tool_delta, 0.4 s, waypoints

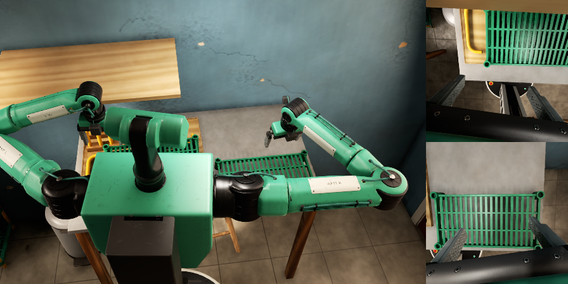R 254 1143 1014, -8 97 23, 96 1 28, 110. L -381 1047 928, 0 100 0, 100 0 -1, 110. Base. Camera 1363, 0 75 66, 100 0 0

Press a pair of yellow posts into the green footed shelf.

R501497499500500500500 L499497500500500500500 B436577464
